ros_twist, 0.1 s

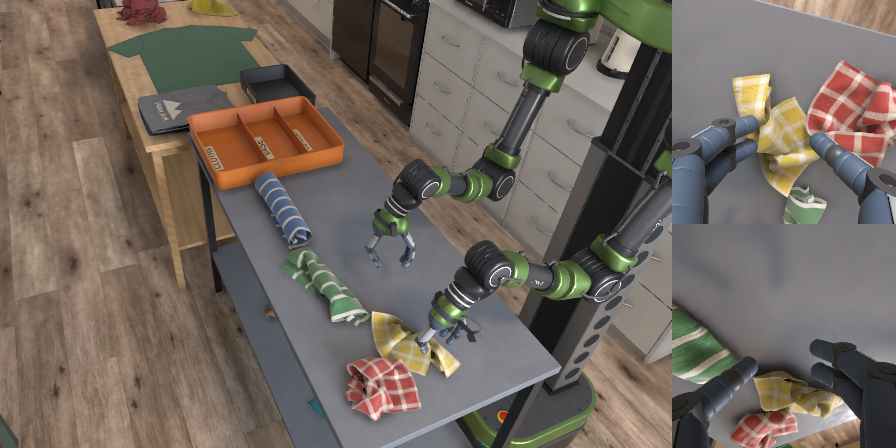R 566 -78 112, -3 21 -98, -94 32 10, 46, tips 0 -32 145, 12 31 147, -12 32 147. L 596 182 114, 0 -9 -100, 99 15 -1, 46, tips 0 32 146, 12 -31 147, -12 -31 146. Base. Camera 1146 742 1083, -34 -67 -65, -91 41 5

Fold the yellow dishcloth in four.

right_twist: {linear: {x: 0.046, y: 0.048, z: -0.031}, angular: {x: 0.07, y: 0.12, z: -0.69}}
right_gripper: {position: 0.036}
right_thumb: {thumb_x: 0.000, thumb_y: -0.059, thumb_z: 0.010}
right_index: {index_x: 0.000, index_y: 0.039, index_z: 0.000}
right_middle: {middle_x: 0.000, middle_y: 0.039, middle_z: 0.000}
left_twist: {linear: {x: -0.015, y: 0.017, z: 0.004}, angular: {x: 0.00, y: 0.00, z: 0.00}}
left_gripper: {position: 0.046}
left_thumb: {thumb_x: 0.000, thumb_y: 0.000, thumb_z: 0.000}
left_index: {index_x: 0.000, index_y: 0.000, index_z: 0.000}
left_middle: {middle_x: 0.000, middle_y: 0.000, middle_z: 0.000}
cmd_vel: {linear: {x: 0.000, y: 0.000}, angular: {z: 0.00}}
